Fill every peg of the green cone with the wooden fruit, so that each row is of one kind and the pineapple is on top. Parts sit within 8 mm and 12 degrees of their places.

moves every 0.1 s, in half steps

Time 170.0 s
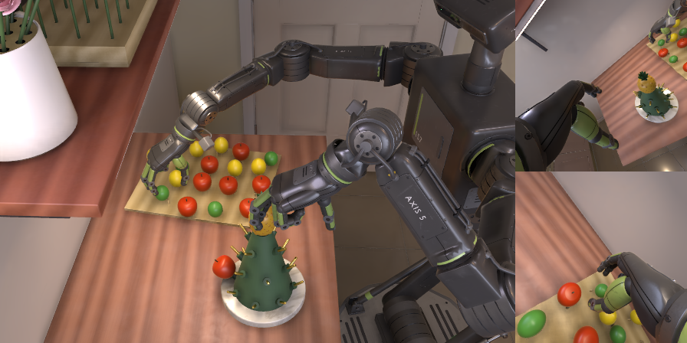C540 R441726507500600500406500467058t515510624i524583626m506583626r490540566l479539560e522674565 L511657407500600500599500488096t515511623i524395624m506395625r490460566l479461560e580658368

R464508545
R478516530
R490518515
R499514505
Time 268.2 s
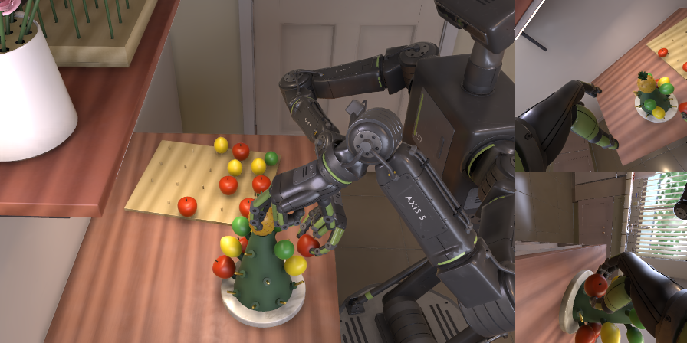C540 R526725454439571465550500413039t514515624i524570625m506569625r490543556l478542551e527696565 L511657407500600500599500488096t515511623i524395624m506395625r490460566l479461560e580658368

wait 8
Rt502512499m500496499
hold
hold
hold
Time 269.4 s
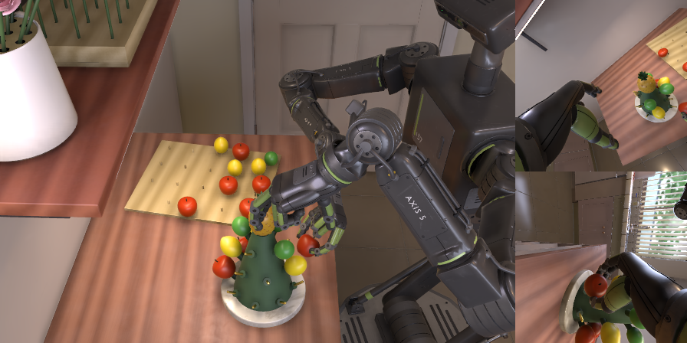C540 R526725454439571465550500413039t515515624i524570625m506568625r490543556l478542551e527696565 L511657407500600500599500488096t515511623i524395624m506395625r490460566l479461560e580658368

hold
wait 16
R495494499502502496500
R488492496505502492500
R487498494
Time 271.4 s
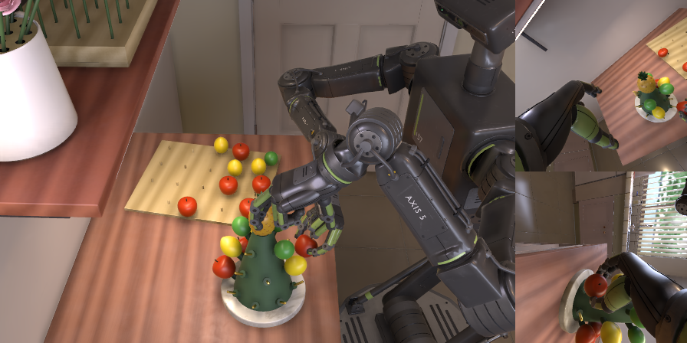C540 R524725453441574467549500413039t515515624i524570625m506568625r490543556l478542551e526695564 L511657407500600500599500488096t515511623i524395624m506395625r490460566l479461560e580658368

R491506496
R493510497m500498499
R491510496
R491510496
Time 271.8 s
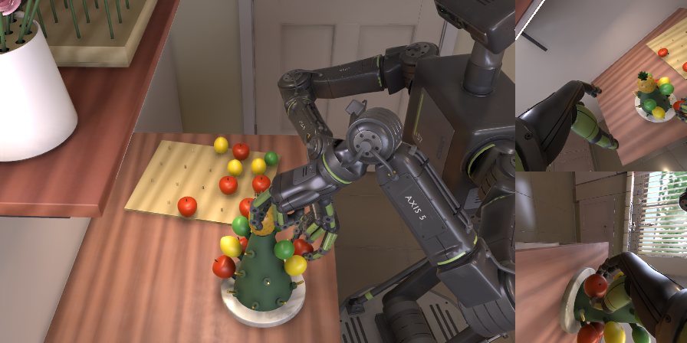C540 R522727452441574467549500413039t515515624i524570625m506568625r490543556l478542551e526695563 L511657407500600500599500488096t515511623i524395624m506395625r490460566l479461560e580658368

R490512495t501513498i499491498m500497500
R490512495i499492498m500498500
R490510495
hold
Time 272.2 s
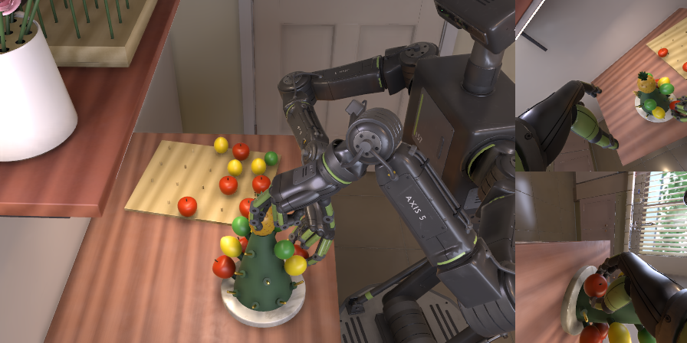C540 R519730450441574467549500413039t515515624i524570625m506568625r490543556l478542551e526696562 L511657407500600500599500488096t515511623i524395624m506395625r490460566l479461560e580658368

R500500500
hold
hold
R501498502
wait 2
Rt500510499i499493498
R504496502t500504500i499497500m500499500
Rt500499500i500501500m500501500
R504496502t500497500i500503500m500503500
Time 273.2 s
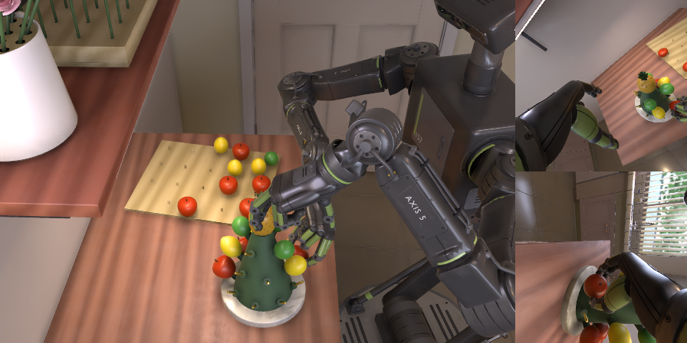C540 R519730450441574467549500413042t515513624i524572626m506569626r490543556l478542551e526696562 L511657407500600500599500488096t515511623i524395624m506395625r490460566l479461560e580658368

R505494504t500496500i500505500m500505500
R506492506t500491500i500513500m500514500r500499504l500499503
R515482510t500496500i500510500
R524474516t501500500r500498507l501498506
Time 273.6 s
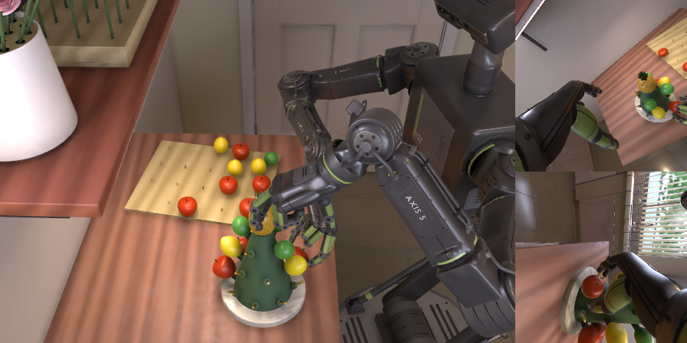C540 R521727452441574467549500413060t515507624i524583626m506582626r490542559l478541553e526695562 L511657407500600500599500488096t515511623i524395624m506395625r490460566l479461560e580658368

R527468530501502497500t500503500l500499503
R526470547500506493500r500501503l500500503
R511480568501512486500i499500500r500500502l500500502
R492494587502516480500t500501500r500500502
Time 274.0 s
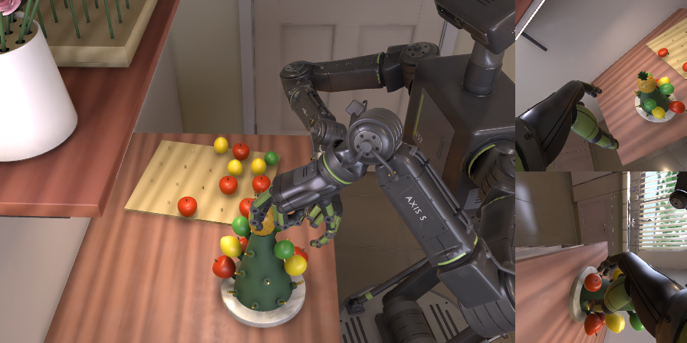C540 R525723463445578471544497410059t515510624i524584625m506583626r490541564l478540558e527693571 L511657407500600500599500488096t515511623i524395624m506395625r490460566l479461560e580658368

R475500594503518477500r500499502
R465504598502518480500l501500501
R458504597503518482500
R459504595503516482500
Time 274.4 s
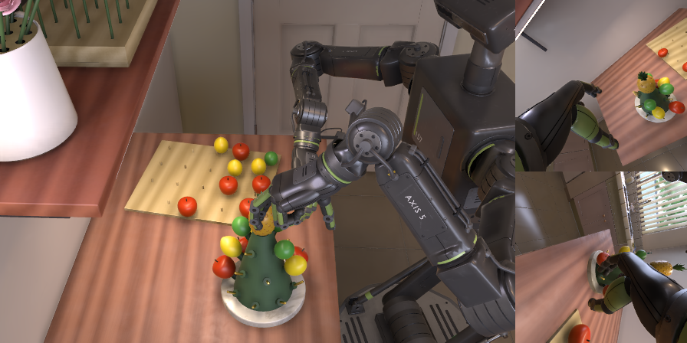C540 R517724484454586479531493405058t515510624i523584625m506583626r490541565l479540559e536689590 L511657407500600500599500488096t515511623i524395624m506395625r490460566l479461560e580658368

R453502593503516482500r500500501l500499501
R450502595503516482500e545472559
R449500594503516482500e541474548
R451498593505518481500e535478539
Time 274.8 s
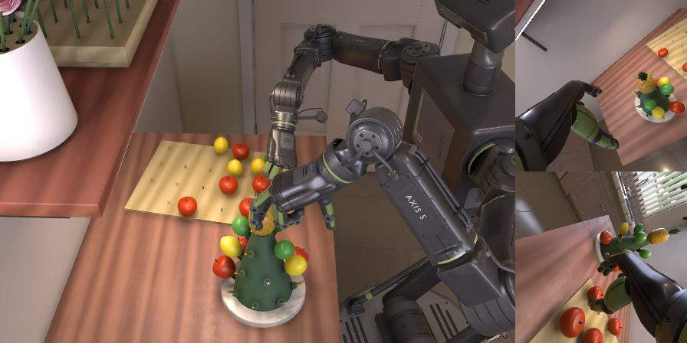C540 R506725505464592486518492402058t515510624i523583625m506583626r490541566l479539559e545683603 L511657407500600500599500488096t515511623i524395624m506395625r490460566l479461560e580658368

R448498592505518481500
R447498590505518481500
R447498590504518479500
R446498589504520479500
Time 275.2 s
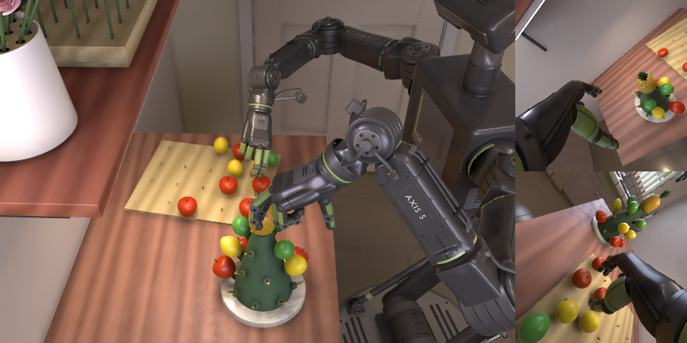C540 R495725524478597492504493400058t515510624i523583625m506583626r490541566l479539560e551681609 L511657407500600500599500488096t515511623i524395624m506395625r490460566l479461560e580658368

R446498589505520478500
R447498586505520478500
R446496584505520481500e489488493
R447498583505518481500
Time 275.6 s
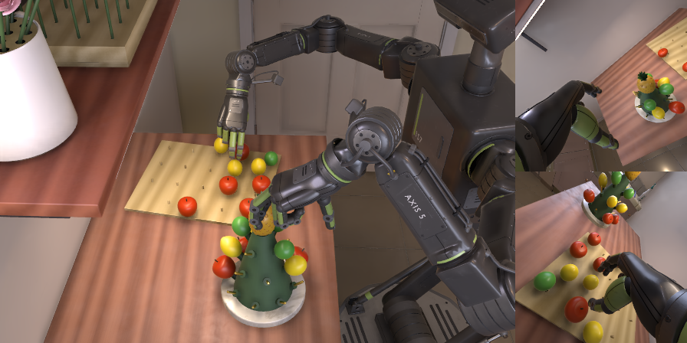C540 R483725543493600498488497401058t515510624i523583625m506583626r490541566l479539560e551679609 L511657408500600500599500488096t515511623i524395624m506395625r490460566l479461560e580658368

R451500578505516485500
R455502569505512490500
R462504560503506493500
R471508548
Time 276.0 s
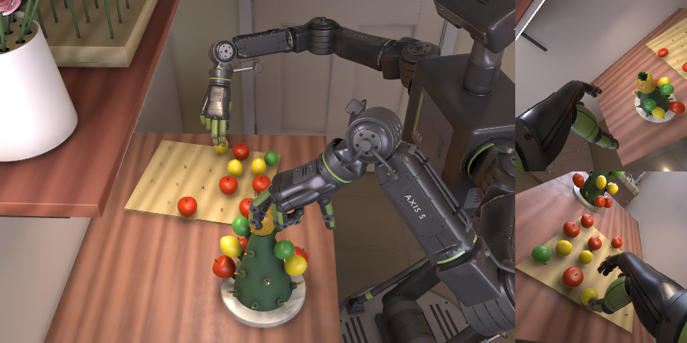C540 R474726557500600500481500402058t515510624i523583625m506583626r490541566l479539560e547679605 L511657408500600500599500488096t515511623i524395624m506395625r490460566l479461560e580658368

R483516529
R492518514
R499514505
hold
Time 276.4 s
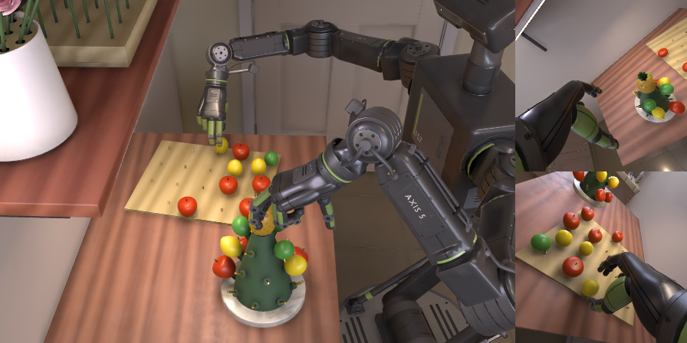C540 R472730561500600500482500402058t515510624i523583625m506583626r490541566l479539560e545680604 L511657408500600500599500488096t515511623i524395624m506395625r490460566l479461560e580658368

hold
hold
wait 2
R503498498
R502498496
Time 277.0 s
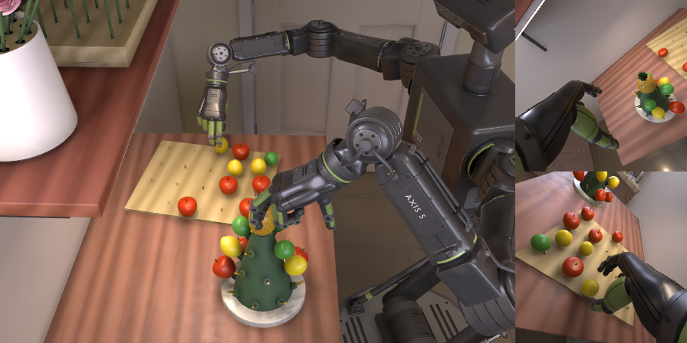C540 R472730560500600500482500402058t515510624i523583625m506583626r490541566l479539560e545681604 L511657408500600500599500488096t515511623i524395624m506395625r490460566l479461560e580658368

hold
hold
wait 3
R503512501t500503500i500498500m500497500
R503526501t500505500i500495500m500495500
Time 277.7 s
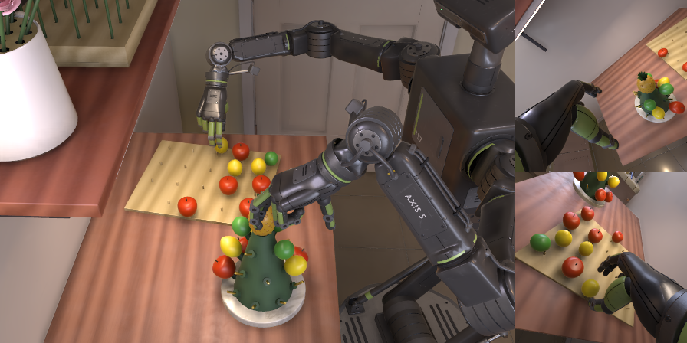C540 R472731560500600500482500402057t515511624i523583625m506583626r490541566l479539560e545681604 L511657407500600500599500488096t515511623i524395624m506395625r490460566l479461560e580658368

R503530501t500505500m500495500
R503528501t500505500i500495500m500494500
R503520501t500504500i500495500m500495500
R503514501t500504500i500495500m500494500
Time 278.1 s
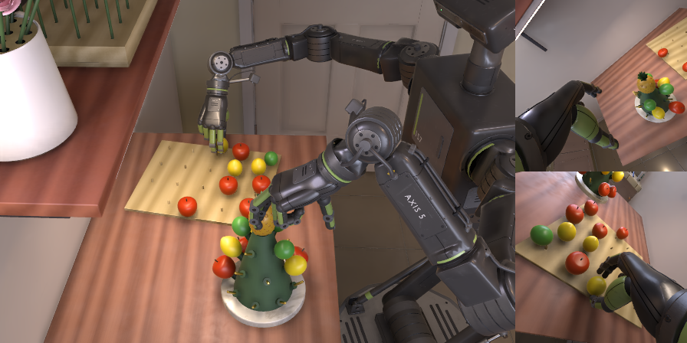C540 R472737560500600500482500402045t515517624i523577625m506576626r490541566l479539560e545684603 L511657408500600500599500488096t515511623i524395624m506395625r490460566l479461560e580658368

R502506499t500504500i500495500m500494500
Rt500504500i500495500m500494500
Rt500504500i500495500m500494500
Rt500499500i500495500m500497500
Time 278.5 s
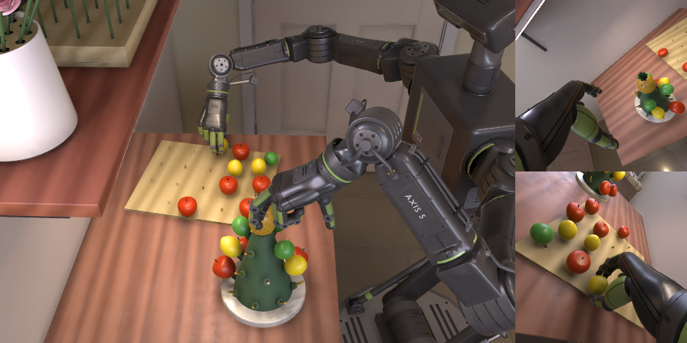C540 R472739560500600500482500402035t515520624i523571626m506569626r490541566l479539560e545684603 L511657408500600500599500488096t515511623i524395624m506395625r490460566l479461560e580658368

Ri500495500m500500499
R503494501t500506499i500498499m500497498r500500499
R503478501t501515498i500497499m500494498r500500497l500501498
R502460496t502521495i499494498m500491497l501500497e499480503
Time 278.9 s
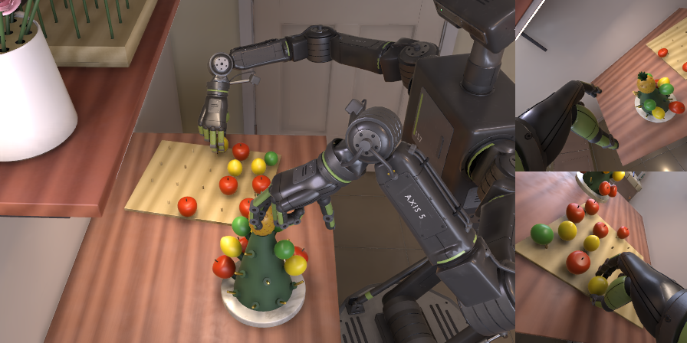C540 R472737560500600500482500402034t515520624i524569625m506568625r490541565l479539559e546683603 L511657408500600500599500488096t515511623i524395624m506395625r490460566l479461560e580658368

R506450480500496504500t501520496i499492498m500490497r500500497l501501497e500478504
R514448461502490511500i499491498m500489497r500500497l501501498e501480506
R521456438502482515500i499490498r500500497l501500498
R528468422501476521500r500500497l500500498
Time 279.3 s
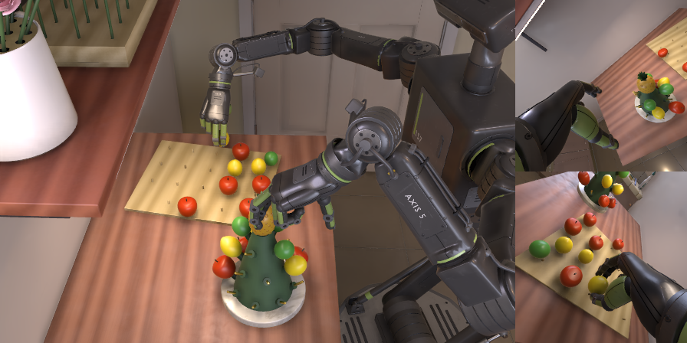C540 R474727552493600501489500401032t516521624i524569625m507568626r490541562l479540556e546679605 L511657408500600500599500488096t515511623i524395624m506395625r490460566l479461560e581658368

R535478411502474522500i499491498r500500497l500500498
R539482409502474522500
R539482406502474522500m499490496r500501497l500501498e490498492
R542482403501474521500e486494488
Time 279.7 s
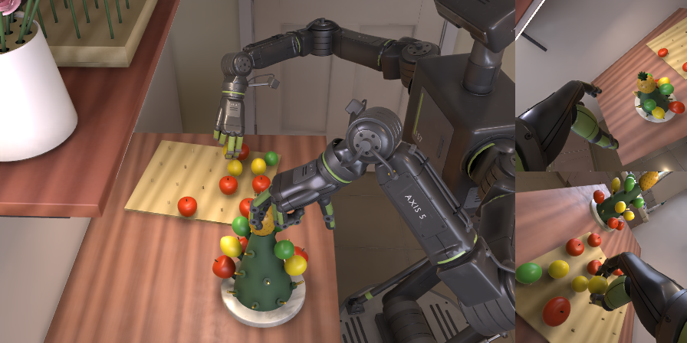C540 R481723533476597499508501400032t516521624i524568625m507568626r490541559l479540553e546679604 L511657407500600500599500488096t515511623i524395624m506395625r490460566l479461560e581658368

R544482403502474520500
R546482402501476518500r499501499l500501498
R550484405501476518500
R549482407499476517500
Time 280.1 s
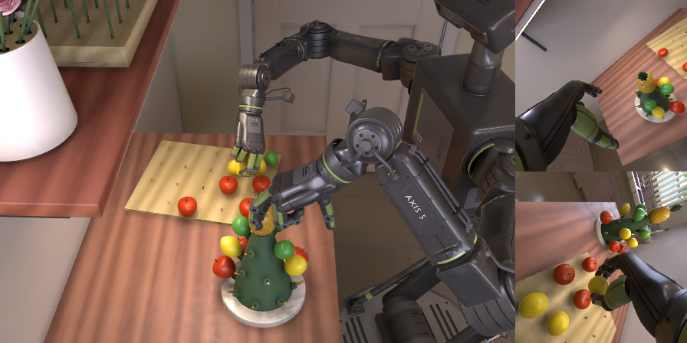C540 R491720512463593495526505404032t516521624i524568625m506567625r490542557l478542551e541679599 L511657407500600500599500488096t515511623i524395624m506395625r490460566l479461560e580658368

R552480408499474517500r500501499
R555478409500474516500e464490456
R556478410500474516500
R556476415499472517500
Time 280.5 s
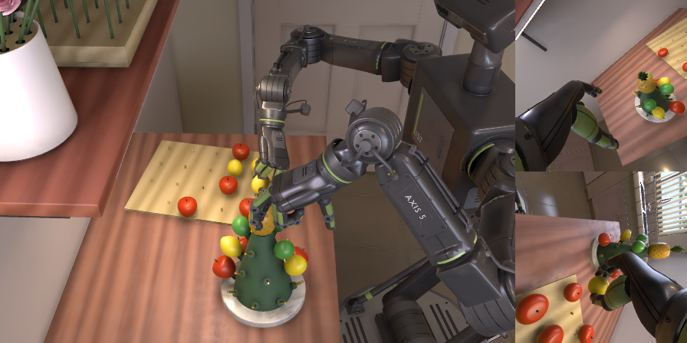C540 R501715492453587487543510410032t516521624i524568625m506567625r490543556l478542551e533677590 L511657407500600500599500488096t515511623i524395624m506395625r490460566l479461560e580658368

R555476418499472517500
R555474420499472517500
R555474425499470517500
R554476430499468517500e474488441
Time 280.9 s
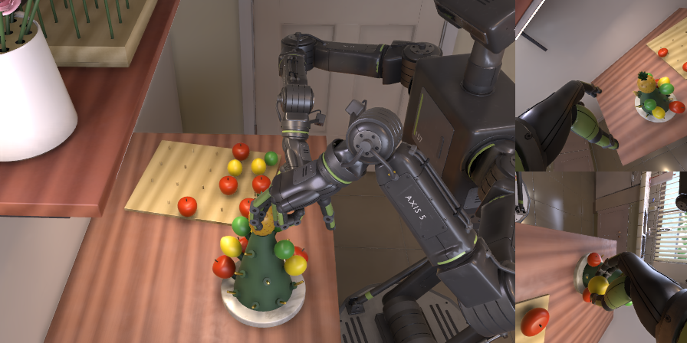C540 R513710474446581476560516421032t516521624i524568625m506567625r490543556l478542551e526676577 L511657407500600500599500488096t515511623i524395624m506395625r490460566l479461560e580658368

R546480437497468518500e480488447
R539484444496468516500e484492454
R527492449495470515500
R517504455496476512500
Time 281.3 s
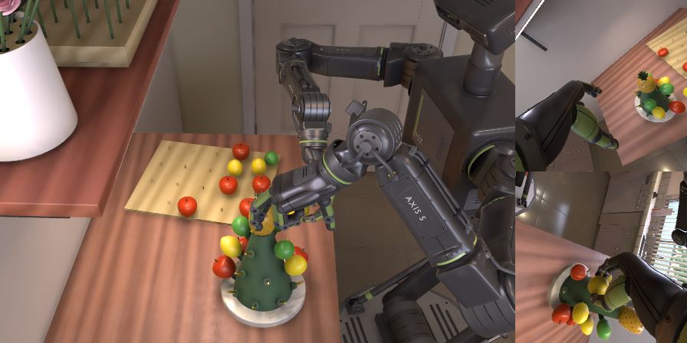C540 R521707460444573461574523437032t516521624i524568625m506567625r490543556l478542551e523674566 L511657407500600500599500488096t515511623i524395624m506395625r490460566l479461560e580658368

R502510468498486508500
R491516482
R491510493
R497504499
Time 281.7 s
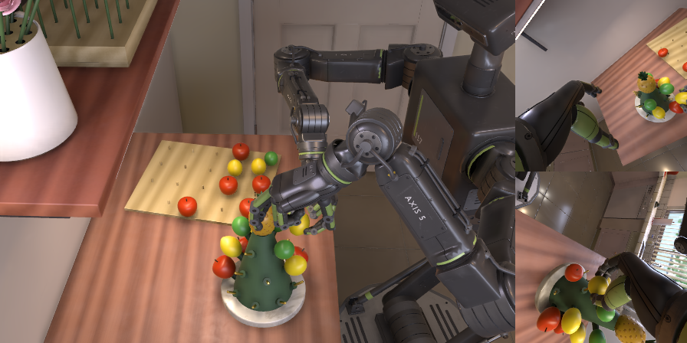C540 R520710454444571457577525441032t516521624i524568625m506567625r490543556l478542551e522676562 L511657407500600500599500488096t515511623i524395624m506395625r490460566l479461560e580658368

hold
hold
hold
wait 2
R500498504
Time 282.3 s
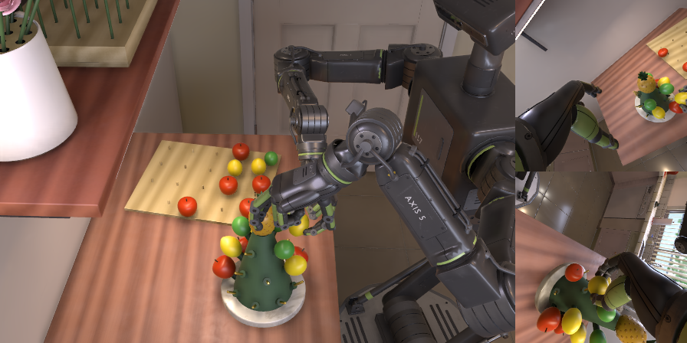C540 R520710454444571457577525441032t516521624i524568625m506567625r490543556l478542551e522677562 L511657407500600500599500488096t515511623i524395624m506395625r490460566l479461560e580658368

hold
hold
R502498503
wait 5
R500502500
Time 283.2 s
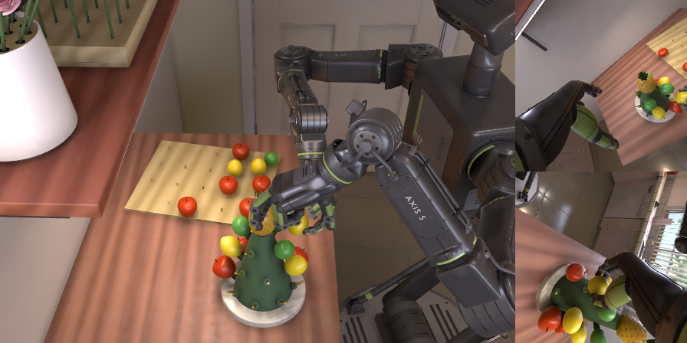C540 R520710455444571457577525441032t516521624i524568625m506567625r490543556l478542551e522677562 L511657407500600500599500488096t515511623i524395624m506395625r490460566l479461560e580658368

R496508498499500503500
R495510496
R493508497
R493508497
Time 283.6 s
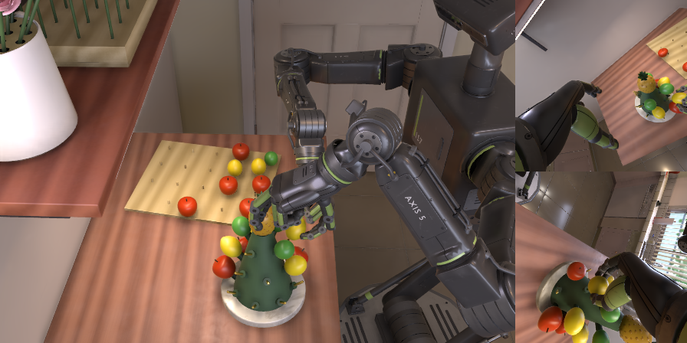C540 R518712454443570457577526441032t516521624i524568625m506567625r490543556l478542551e522678561 L511657407500600500599500488096t515511623i524395624m506395625r490460566l479461560e580658368

R492510495
R490510495
R490512495
R491512493
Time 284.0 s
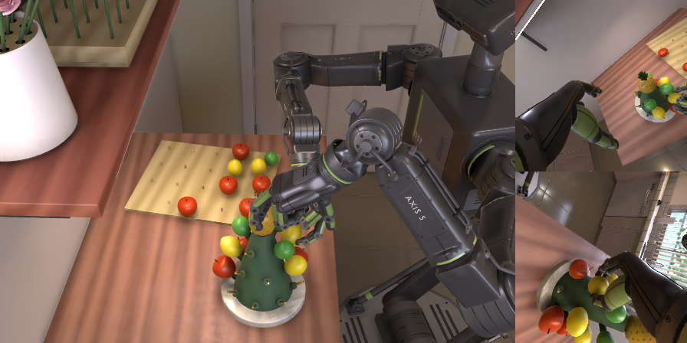C540 R516715452443570457577526441032t516521624i524568625m506567625r490543556l478542551e522680560 L511657407500600500599500488096t515511623i524395624m506395625r490460566l479461560e580658368

R492512495
hold
hold
R501498502
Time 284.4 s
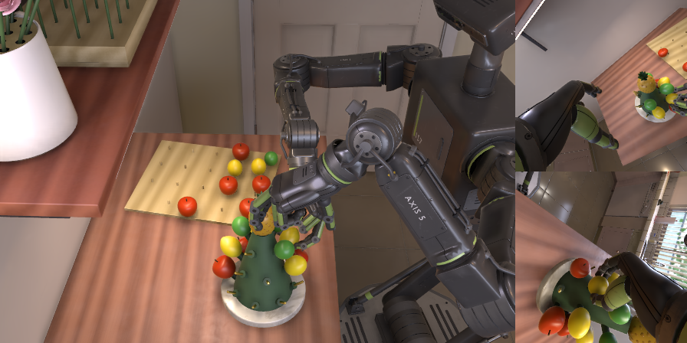C540 R515717451443570457577526441032t516521624i524568625m506567625r490543556l478542551e522681559 L511657407500600500599500488096t515511623i524395624m506395625r490460566l479461560e580658368

hold
hold
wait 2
R502496503t501518496i498493498
R505496504t500508499i499497500m500496499
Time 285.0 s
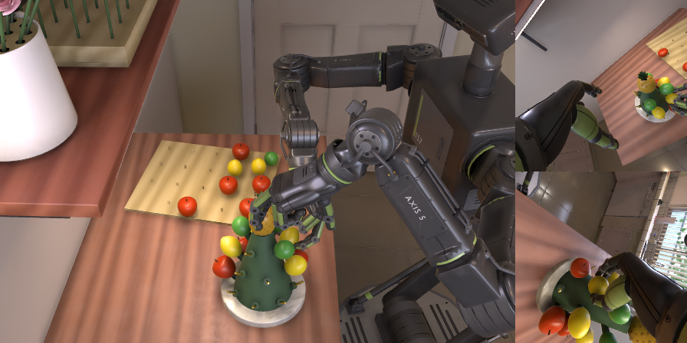C540 R515717451443570457577526441032t516521624i524568625m506567625r490543556l478542551e522681559 L511657407500600500599500488096t515511623i524395624m506395625r490460566l479461560e580658368

Rt500499500i500501500m500501500
R502496503t500497500i501503500m500503500
R503494505t500496500i500504500m500504500
R506490506t500488500i500514500m500515500r500498502l500499501
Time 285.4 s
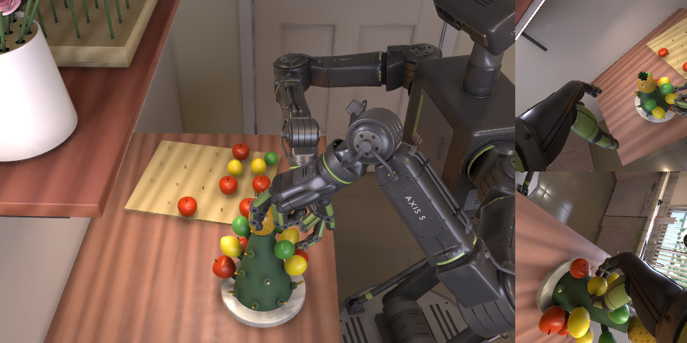C540 R515716452443570457577526441039t516517625i524572626m506571625r490543556l478542551e522680559 L511657407500600500599500488096t515511623i524395624m506395625r490460566l479461560e580658368

R516482511t500487500i500516500m500517500r500498506l500498505
R523474519t500492500i500512500m500513500r500500505l500498504
R523470535499502498500r500500503l500500504
R518476552500504496500r500500502l501499504
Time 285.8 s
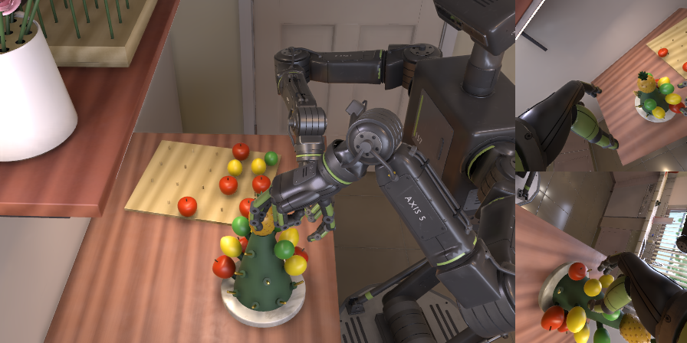C540 R519711457443571457576525440064t515507625i524586626m506587626r490541561l478540555e522678563 L511657407500600500599500488096t515511623i524395624m506395625r490460566l479461560e580658368

R497496572500506488500r500500502l501499504
R473518586499510482500r500500502e529510579
R459528595499510479500r500500502l500500502e536516583
R457528599501508483500r500500502
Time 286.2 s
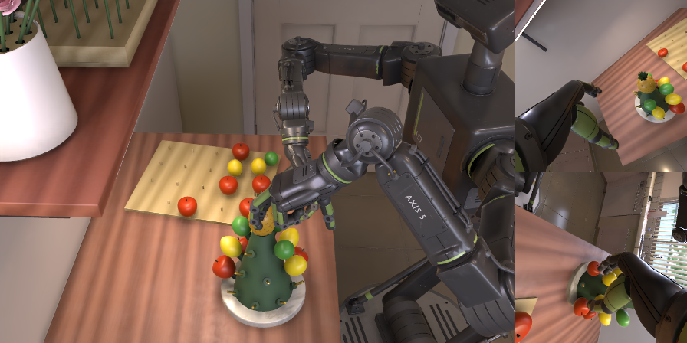C540 R513715475450577460575515436064t515507625i524586626m506587626r490541564l479539559e528680579 L511657407500600500599500488096t515511623i524395624m506395625r490460566l479461560e580658368

R458526600502506485500
R458522600503504486500r500499501
R460518601503504486500r500499501
R463514602503504486500
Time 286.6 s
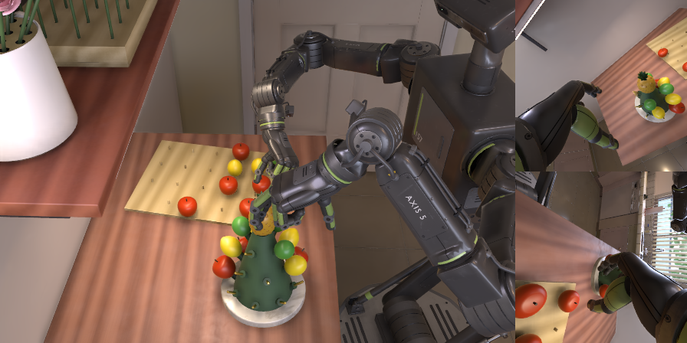C540 R504720497458583463574508433064t515507625i524586626m506587626r490540566l478539560e537683594 L511657407500600500599500488096t515511623i524395624m506395625r490460566l479461560e581658368

R464512603504502488500e535498542
R462512604507500489500e527490533
R464510603507500489500e523492526
R467510604507500489500e520494521
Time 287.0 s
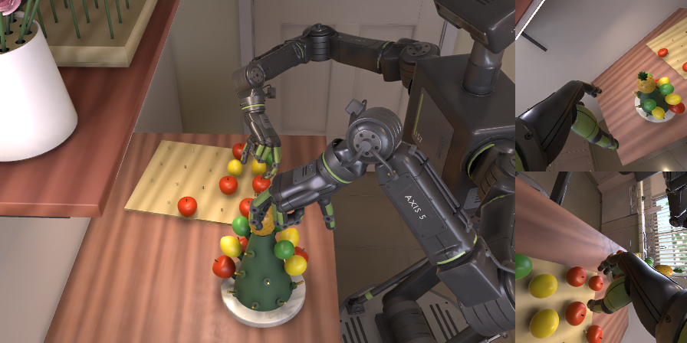C540 R496723520465588467575504434064t515507625i524586626m506587626r490540566l478539560e544682602 L511657407500600500599500488096t515511623i524395624m506395625r490460566l479461560e580658368

R469508603509500488500e513494513
R470506602509500488500e507494508
R473506595509500488500e501496502
R475508587507500489500e496496498
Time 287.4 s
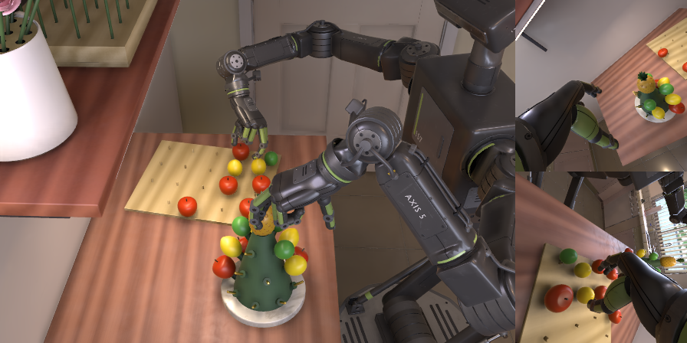C540 R490725541474592471575501434064t515507625i524586626m506587626r490540566l478539560e546681604 L511657407500600500599500488096t515511623i524395624m506395625r490460566l479461560e580658368

R481508572507500491500e495498496
R486510558506500494500e495498496
R492514537
R498518520
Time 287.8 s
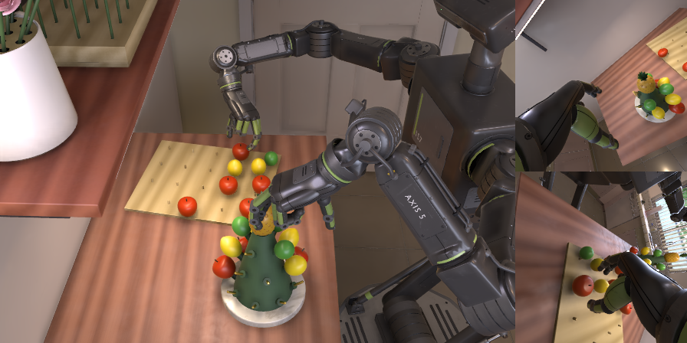C540 R487728552477594473575500434064t515507625i524586626m506587626r490540566l478539560e546681604 L511657408500600500599500488096t515511623i524395624m506395625r490460566l479461560e581658368

R501514509
hold
R500500500502500499500
R502498499
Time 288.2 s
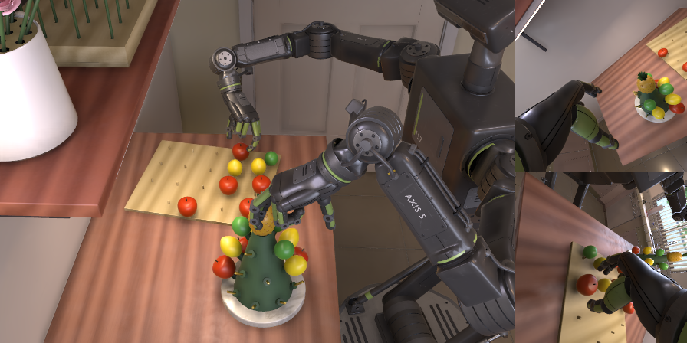C540 R486730553478594474575500434064t515507625i524586626m506587626r490540566l478539560e546681604 L511657408500600500599500488096t515511623i524395624m506395625r490460566l479461560e580658368

hold
hold
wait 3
R503498498
hold
